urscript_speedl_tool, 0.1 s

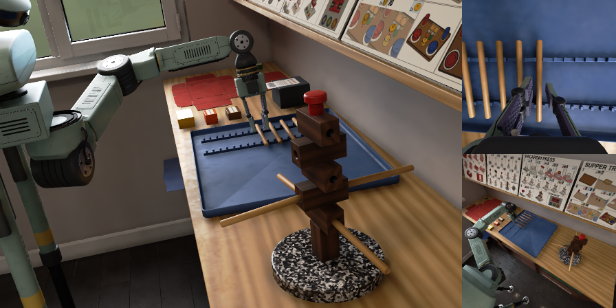R 16 515 1398, 10 98 -16, -99 7 -13, 24. Base. Camera 564, -5 39 92, 99 13 0

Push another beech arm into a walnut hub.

speedl(in_tool([0.006, 0.006, 0.062, 0.00, 0.00, 0.00]), a=5)
rq_move(203)
set_base([0.000, 0.000, 0.00])
